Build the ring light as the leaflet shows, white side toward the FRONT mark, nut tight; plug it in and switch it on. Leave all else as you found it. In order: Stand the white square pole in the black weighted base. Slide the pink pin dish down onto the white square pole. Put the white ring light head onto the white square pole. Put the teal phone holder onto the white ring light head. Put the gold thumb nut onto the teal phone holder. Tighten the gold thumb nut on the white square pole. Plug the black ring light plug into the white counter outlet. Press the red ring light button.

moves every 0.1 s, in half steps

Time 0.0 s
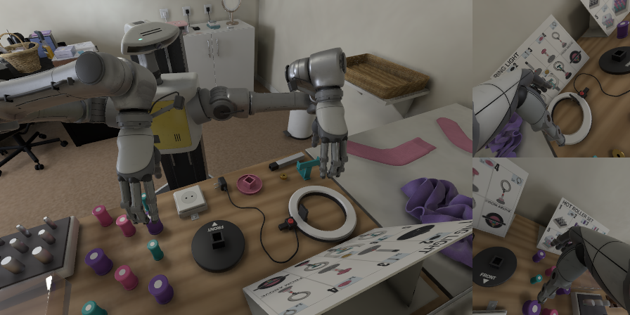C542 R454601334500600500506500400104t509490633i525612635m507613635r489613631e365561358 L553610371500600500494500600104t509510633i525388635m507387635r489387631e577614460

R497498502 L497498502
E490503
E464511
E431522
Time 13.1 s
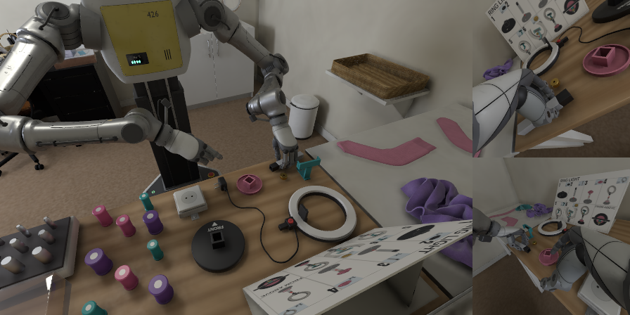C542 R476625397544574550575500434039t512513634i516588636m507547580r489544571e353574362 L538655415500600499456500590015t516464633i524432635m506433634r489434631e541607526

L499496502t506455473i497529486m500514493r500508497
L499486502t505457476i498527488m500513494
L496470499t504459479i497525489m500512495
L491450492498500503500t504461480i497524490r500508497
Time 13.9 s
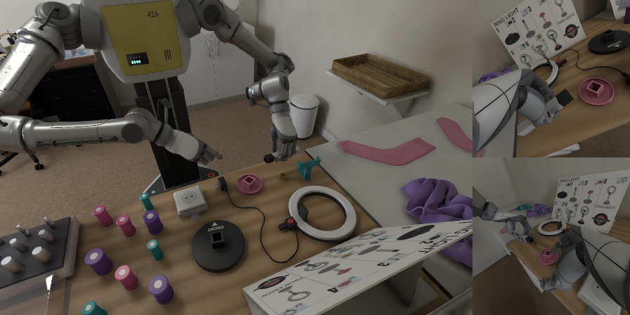C542 R476625397544574550575500434039t512513634i516588636m507547580r489544571e353574362 L530637405484599494458499591016t516464633i524432635m507433634r488434631e546604519

L450448438488504533500t502464483m499510496
L450454438489506534500t502465483i498521491
L452458439489506534500t502465484i498520492
L453460440487504534500t502466484
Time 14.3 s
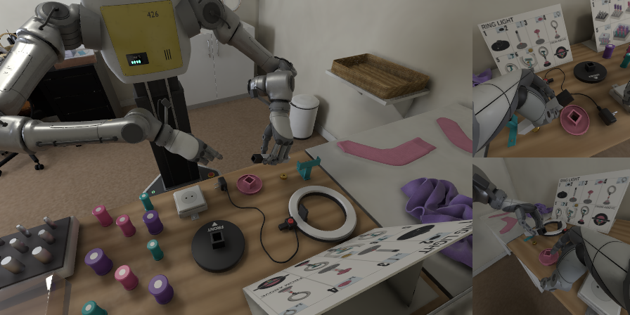C542 R476625397544574550575500434039t512513634i516588636m507547580r489544571e353574362 L519627391460591488462496593016t516465633i525433635m506433634r488434631e546606507

L455460438487504534500t502464483i497521492
L459460439487504534500t502464483
L459462439487502534500t502464483
L459466439487502534500t502464482i498522491m500511495
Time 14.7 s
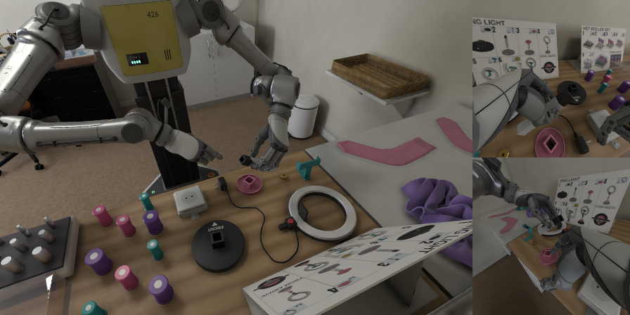C542 R476625397544574550575500434039t512513634i516588636m507547580r489544571e353574362 L509619377437576482466495594016t516464633i524432635m506433634r488434631e543609496

L462470441488504533500t502464483r501506498
L465474441488504533500t502464482
L465480441487504534500t502463482i498523491
L463486439487502534500t502463482
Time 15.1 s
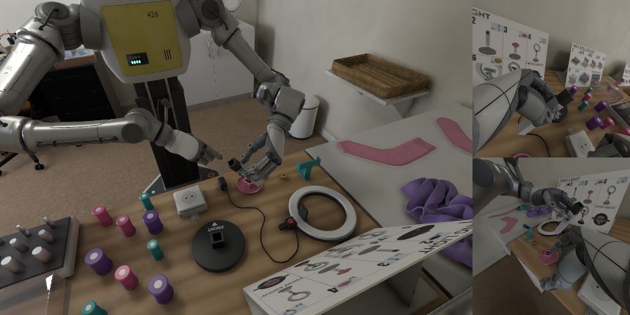C542 R476625397544574550575500434039t512513634i516588636m507547580r489544571e353574362 L500613364420556479471495596016t516464633i523432635m506433634r489434631e539613485

L465490441488502533500t502462482
L467496442489502534500t501462482
L468500440489502534500t501463482
L468504440488502533500t501463482
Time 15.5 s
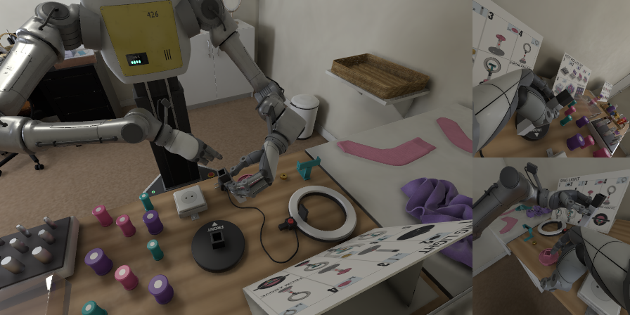C542 R476625397544574550575500434039t512513634i516588636m507547580r489544571e353574362 L493611351408532478475496597016t516464633i523432635m506433634r489434631e531617475

L468506440488502533500t501463482
L470510441488502533500t501463482
L472516445489502531500t500464482
L477526456491502525500t500464483
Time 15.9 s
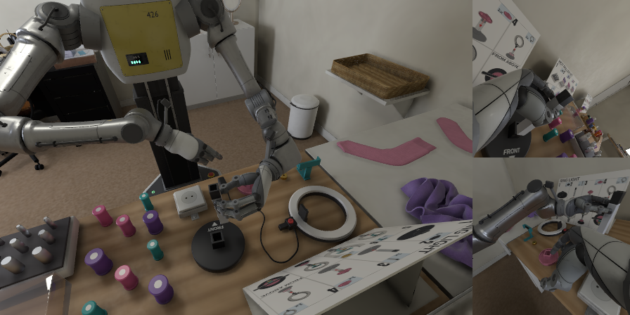C542 R476625397545574550575500434039t512513634i516588636m507547580r489544571e353574362 L486613338402507479479499598016t516465633i523432635m506433634r489434631e520620463

L481532468495502518500t500464483i499522491
L488528482498500511500t500463482
L495522497t500463482
L498512503t500464482
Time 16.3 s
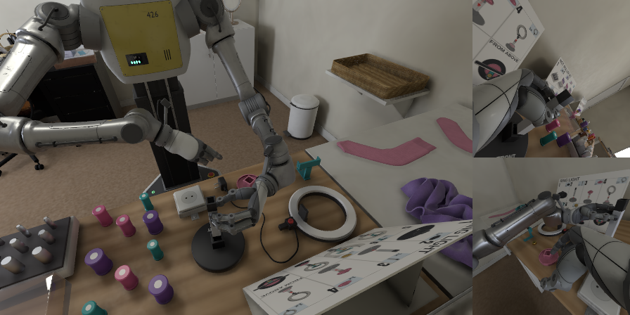C542 R476625397545574550575500434039t512513634i516588636m507547580r489544571e353574362 L484619334402499480480500598016t516465633i525433635m506433634r489434631e513621457

Lt500464483
Lt500464483i498521492
Lt500464483
Lt499464483
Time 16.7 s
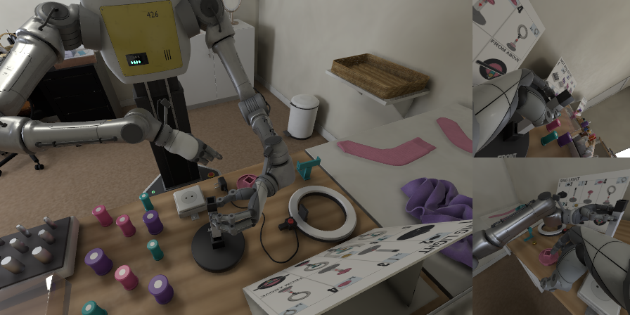C542 R476625397545574550575500434039t512513634i516588636m507547580r489544571e353574362 L484619334402500479479500598016t516465633i526433635m506433634r489433631e513621457

Lt499465483i497520492
L501498503t499465484i497519492
Lt499465484
L501498503t499465484
Lt499464483i497520492
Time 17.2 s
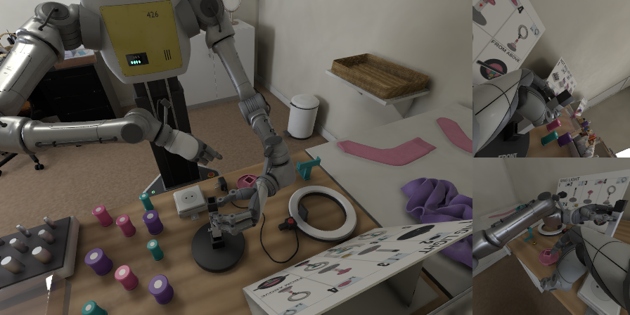C542 R476625397545574550575500434039t512513634i516588636m507547580r489544571e353574362 L485619335402500479479500598016t516465633i525433635m506433634r489434631e513621457

Lt499464483
Lt499464483
L499498502498500499500t499463482i498521491m500512494r500507497
L499500502496500499500t499462482i498522491
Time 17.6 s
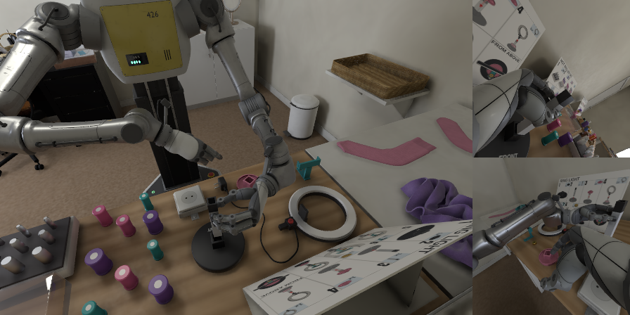C542 R476625397545574550575500434039t512513634i516588636m507547580r489544571e353574362 L485619335402500479479500598016t516465633i524433635m507433634r489434631e513621457

L497502501494502498500t500462482
L497504501t500461481r500506498
L498504499496502499500t500462481
L497506501t499462481
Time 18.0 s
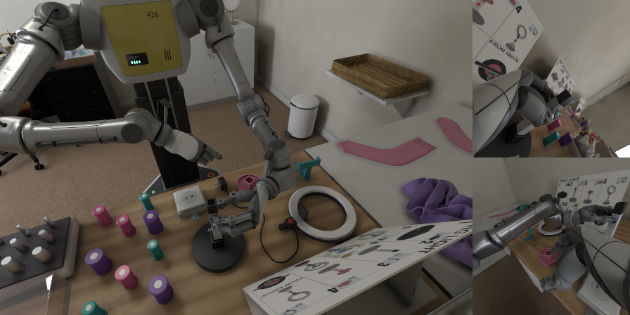C542 R476625397545574550575500434039t512513634i516588636m507547580r489544571e353574362 L485621334402500481481504598016t516465633i524433635m507433634r489434631e512621456

L499508502t499462481
L499510502t499461481
L498510503t499461481
L499512504t499461481
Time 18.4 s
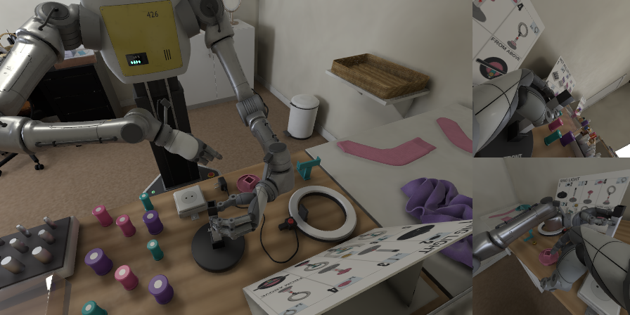C542 R476625397545574550575500434039t512513634i516588636m507547580r489544571e353574362 L484623334402500481481504598016t516465633i524433635m507433634r489434631e511621455

L501510503t499462481
L499508502t499462481
L499508502t499462481
L499508502t499462481
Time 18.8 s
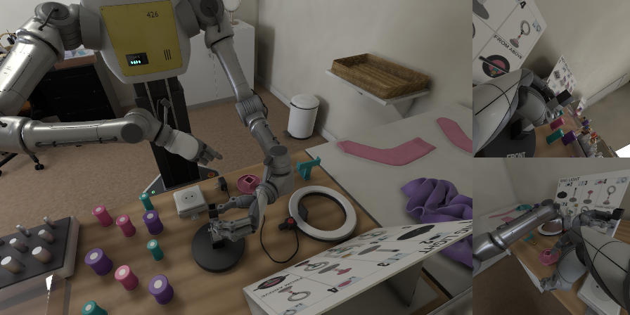C542 R476625397545574550575500434039t512513634i516588636m507547580r489544571e353574362 L485626334402500481481504598016t516465633i524433635m507433634r489434631e510621455

L499510502t499461481
L499510502t499461481
L499508502t499461481
L499508502t499462481
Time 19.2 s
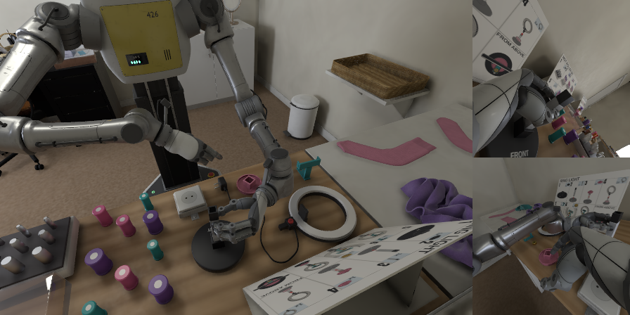C542 R476625397545574550575500434039t512513634i516588636m507547580r489544571e353574362 L484628334402500480480504598016t516465633i524433635m507433634r489434631e510621454

L499510502t499462481
L499510502t498462481
L499506504t499462481
Lt499461481m498512494
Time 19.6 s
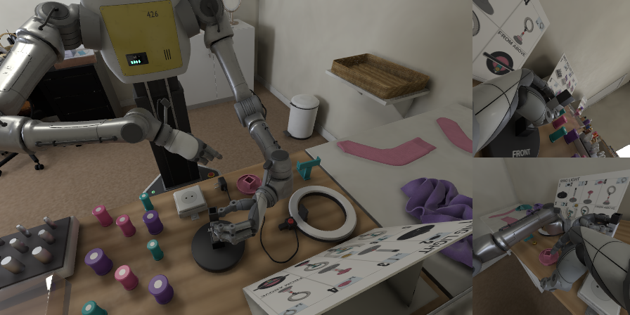C542 R476625397545574550575500434039t512513634i516588636m507547580r489544571e353574362 L484629334402500480480505598016t516465633i524433635m507433634r489434631e509621454

L500498500500500500500t498461481m498513494
L499498502t498461481
Lt498461481
L501500503501500498500t498461481
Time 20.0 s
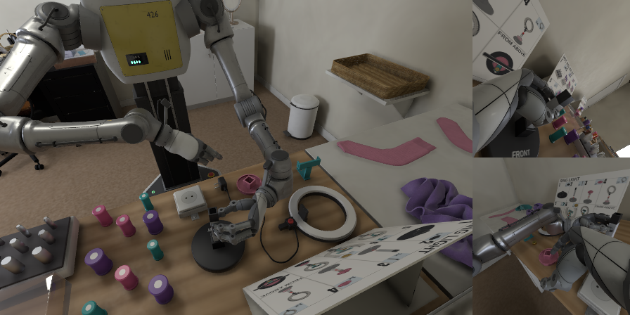C542 R476625397545574550575500434039t512513634i516588636m507547580r489544571e353574362 L484629334402499480480505598016t516465633i524433635m505433634r489434631e509621454

Lt498461481
Lt498461481
Lt499465484i499520492m500511495
R499498502 L501500503t498483494i500509497m500505498r500503499
Lt500501500i499500500m500500501r500499500
L502498504i499499500m500499500
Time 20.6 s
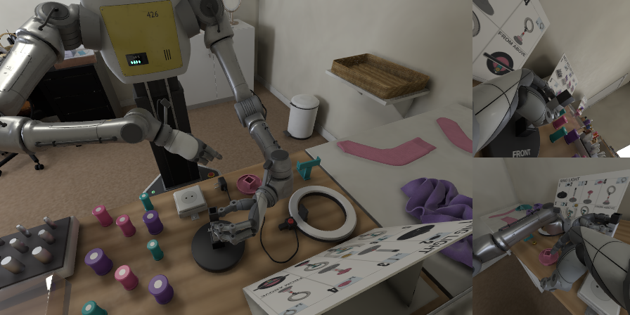C542 R476625397545574550575500434039t512513634i516588636m507547580r489544571e353574362 L485629334402500480480504598017t516466634i525432635m505433634r489433631e509621454

R499498502 Li499499500r500499500
R509506494 Lt500499500i500499500m500499500r500499500
R524516485 Lt500501500i500498500m500498500r500498500
R542530473 L508498503t499505500i500494500m500494500r500494500
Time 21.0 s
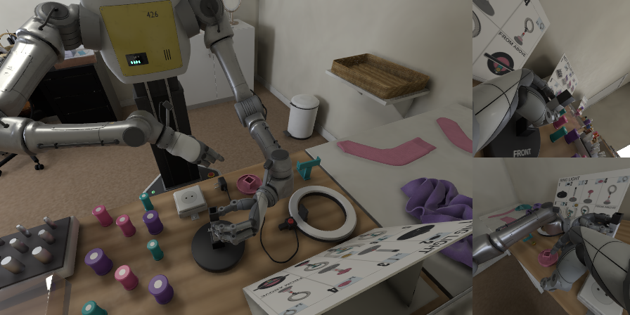C542 R478627395544574550575500434039t512513634i516588636m507547580r489544571e355574362 L485629334402500480480504598021t516468634i524430635m505431635r489432631e509621454

R557540461 L520498506t498511500i500491500m500489500r500490500
R567548458 L540496512501500498500t498512500i501489500m501488501r500488500
R572552457 L560496518502498497500t498511500i501488500m501488501r500488500
R566552467 L573494527507496490500t499508500i501491500m501491500r500490500
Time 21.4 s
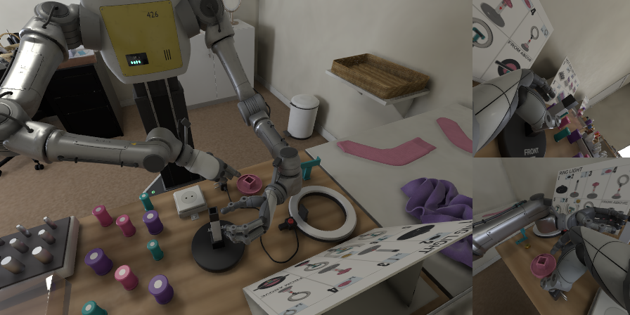C542 R492637386544574551575501434039t512513634i516588636m507547580r489544571e370573362 L493629336402502479480504598046t514480634i525418635m506418635r489419631e513620456

R554548481 L577490539514492483500i500495500m500495500
R536538497 L569486544516490477500m500499500
R521526509 L557486545517488475500
R509516511 L547486541518488473500
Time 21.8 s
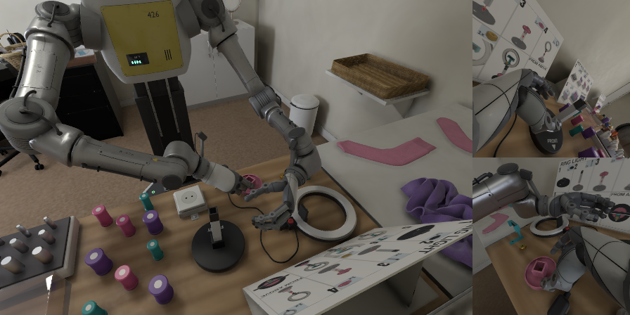C542 R501646384544574551575501434039t512513634i516588636m507547580r489544571e382574364 L509628345406519474472496596055t513485634i525413635m506413635r489413631e526618468

L545486540518488473500
L545488540518488473500
L544488542518488473500
L543486541518488476500
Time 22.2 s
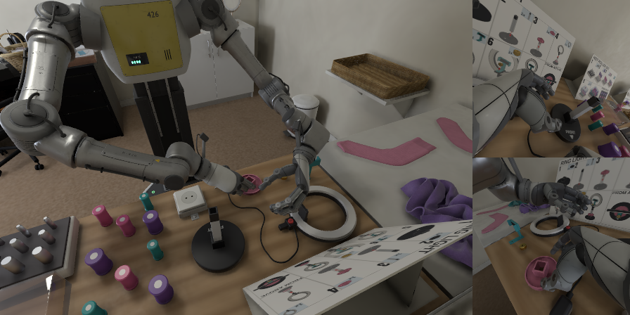C542 R502647385544574550575500434039t512513634i516588636m507547580r489544571e382576364 L520627353415542469462490592055t513485634i525413635m506414635r489413631e536614480

L544486539518488476500
L544490539518488473500
L544488539518488473500
L544488539518488473500
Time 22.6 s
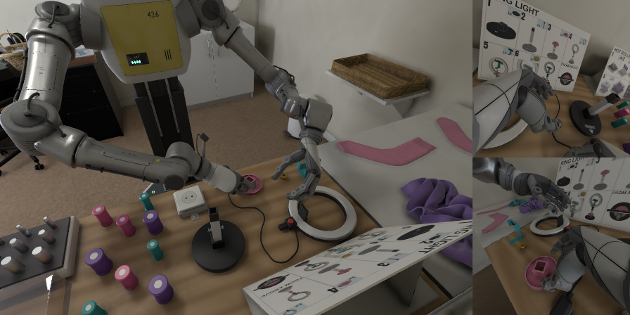C542 R502647385544574550575500434039t512513634i516588636m507547580r489544571e382576364 L531625362428561468450486586055t513485634i525413635m506414635r489413631e543609487

L544488539518488473500
L537490534518490476500
L532492528515492481500
L524494521510494485500
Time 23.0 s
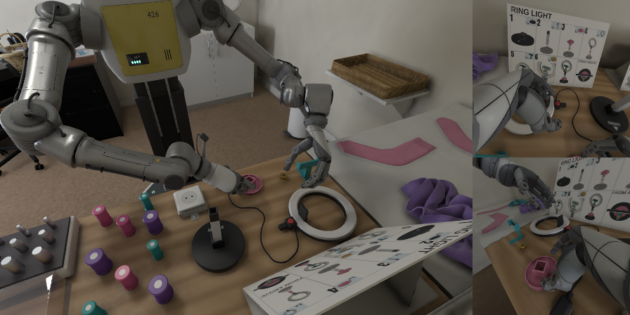C542 R502647385544574550575500434039t512513634i516588636m507547580r489544571e382576364 L541624369442576471441485579055t513485634i525413635m506414635r489413631e548604491

L516494516508496488500
L508496510
hold
L497498501501500498500
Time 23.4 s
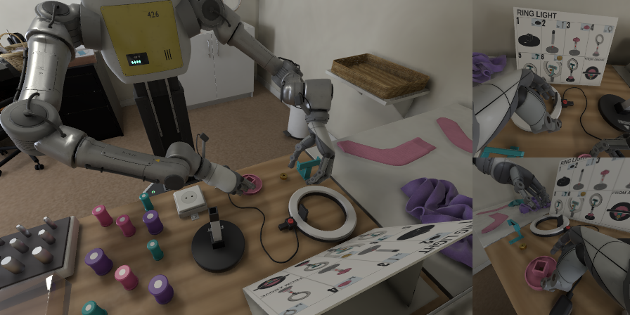C542 R502647385544574550575500434039t512513634i516588636m507547580r489544571e382576364 L543624371447580473438485577055t513485634i525413635m506414635r489413631e549602492

hold
hold
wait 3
R497498505 L494498501
hold
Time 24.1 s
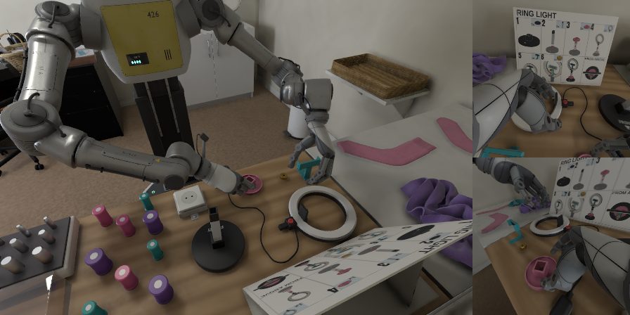C542 R502647385544574550575500434039t512513634i516588636m507547580r489544571e382576364 L543624371447581473438485577055t513485634i525413635m506414635r489413631e549602492

hold
R504508512t500501500
R511520519t501504500i500496500
R514522522500498500500t501508500i500493500
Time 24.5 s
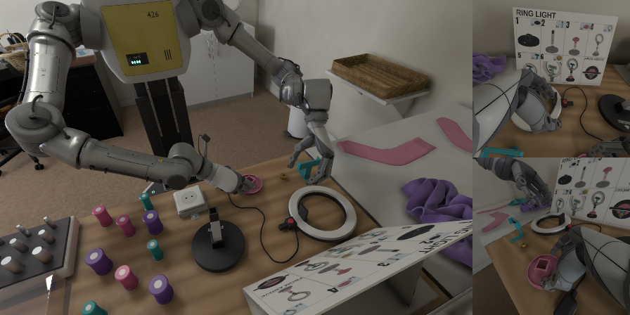C542 R503649387544574550575500434038t513514634i517588636m507547580r489544571e383579366 L543624371447581473438485577055t513485634i525413635m506414635r489413631e549602492

R511516519t502510500i500490500
R504510512t502508500i500489500
R500504507t501508500i500489500
Rt501508500i499494500
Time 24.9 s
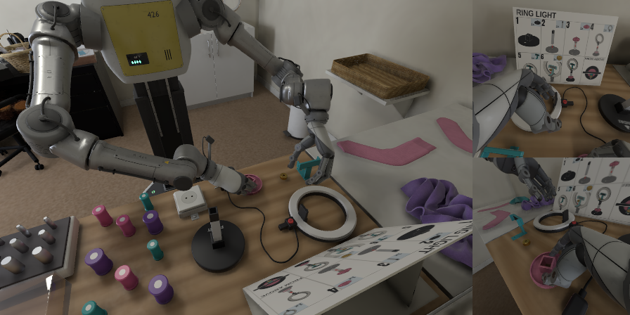C542 R505652389544574551575500434021t514524634i517575636m507547580r489544571e386581367 L543624371447581473438485577055t513485634i525413635m506414635r489413631e549602492

Rt501507500i500494499
Rt501513496i502483495m500500499r500500499
Rt503532487i506463484m500500497r500500497
Rt506549474i510450470m500500496
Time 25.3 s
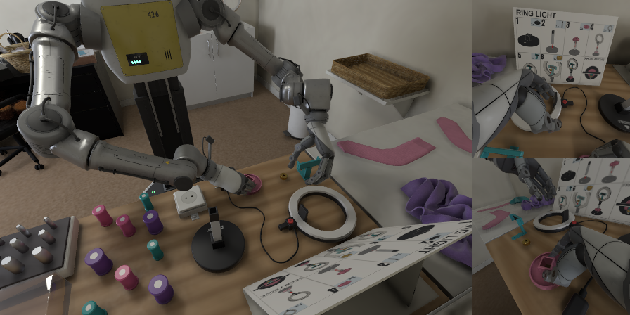C542 R505652389544574551575500434015t515528634i517570635m507547579r489544570e386581367 L543624371447581473438485577055t513485634i525413635m506414635r489413631e549602492

Rt507550473i510451469r500500497
Rt507551472i509450468m500500497r500500497
R498494503t506547475i510448468m500500497r500500497
R498484503t505543477i511444467m500500497r500500497
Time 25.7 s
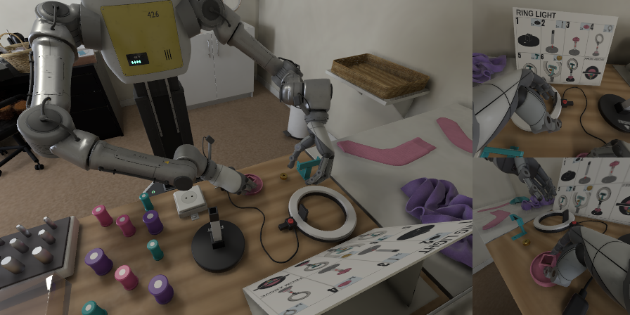C542 R505652389544574551575500434010t516536632i516577635m507547574r489544566e386581367 L543624371447581473438485577055t513485634i525413635m506414635r489413631e549602492

R496470502t505540478i512441465m500500497r500501497
R492448497500502500500t504539478m500500497r500501497
R487430487500506500500t504540478i513440464m500500497r500501497
R481418471500512500500t504540479m500500497
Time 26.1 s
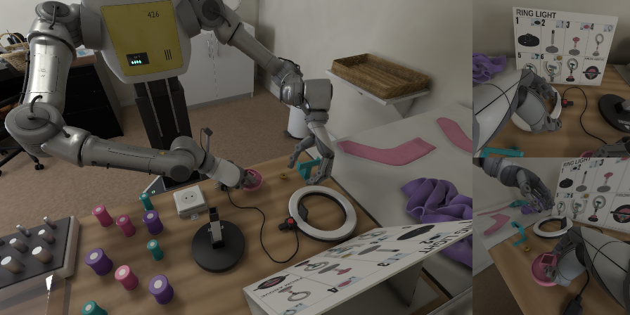C542 R504642387545574550574500432010t516536632i516577635m507547571r489545563e382578365 L543624371447581473438485577055t513485634i525413635m506414635r489413631e549602492

R476414457500516500500t504540479m500501498r500501498
R471418447500518500500t504540479m500501498
R468422440500520500500t503539479m500501499r500502499
R467424437500522500500t503539479m500501499
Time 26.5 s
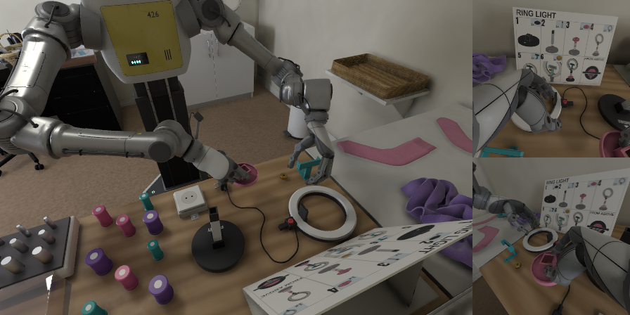C542 R499625375551574543564500423010t516537632i515577634m507548568r489546561e372571361 L543624371447581473438485577055t513485634i525413635m506414635r489413631e549602492

R467426434500522500500t503539479
R463432432500524500500t503539479
R463436430500526500500t503539479
R462446424500528500500t503539479i513440464
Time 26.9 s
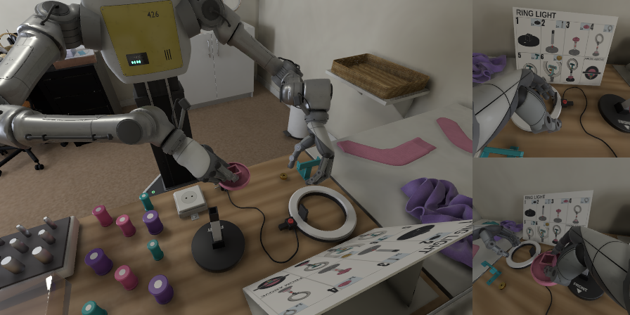C542 R492610360558574533548500412011t516536632i515577634m507549568r489547560e363564359 L543624371447581473438485577055t513485634i525413635m506414635r489413631e549602492

R459456417500528500500t503539479
R457472416500528500500t503539479
R460482420498528499500t502539479
R467500434498524499500t502539479
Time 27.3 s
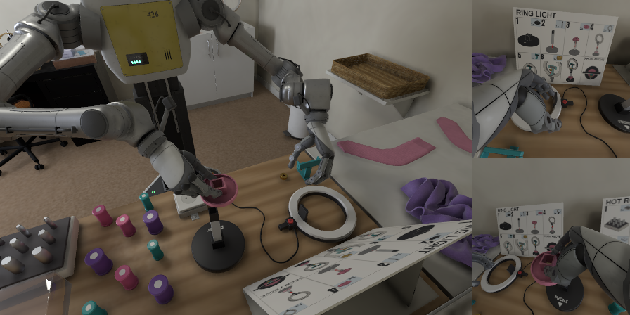C542 R484603341564574520529500404011t516536632i516577634m507549568r489547560e357560358 L543624371447581473438485577055t513485634i525413635m506414635r489413631e549602492

R475512452500518500500t502539479
R485520476500510500500t502539479
R493518493t502539479
R499512502t502539479
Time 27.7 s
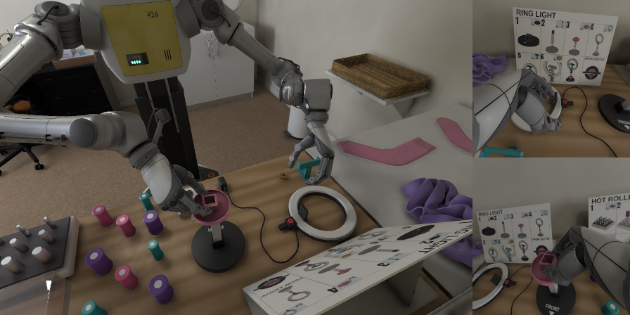C542 R481607334566574514521501402011t516536632i516577634m507549568r489547560e355562359 L543624371447581473438485577055t513485634i525413635m506414635r489413631e549602492

Rt501539479
Rt501539479
Rt501538480
Rt501538480
Rt501539480
R497498501t500539480
Rt500539480
Rt500539479
Rt500539479i512440464
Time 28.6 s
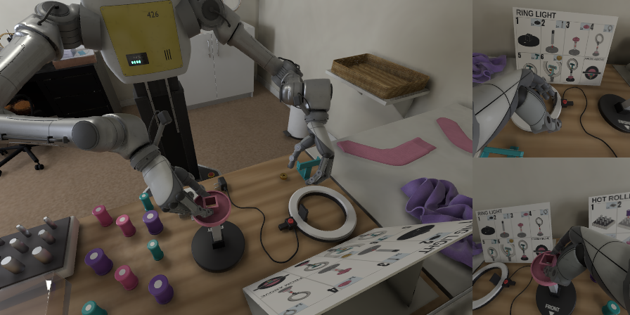C542 R481608334566574514521500402011t516536632i516577634m507549568r489547560e355563359 L543624371447581473438485577055t513485634i525413635m506414635r489413631e549602492

Rt500539479
Rt500539480
R496498502498500499500t500539480
R497500505496498499500t500539479
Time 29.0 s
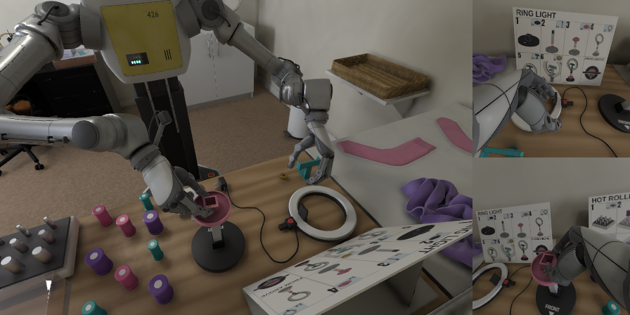C542 R481608334566574514521500402011t516536632i516577634m507549568r489547560e355563359 L543624371447581473438485577055t513485634i525413635m506414635r489413631e549602492

R498504506494498498500t500539479
R497504508495496497500t500539479
R496504507495496497500t499539479
R496504507494496498500t499539479
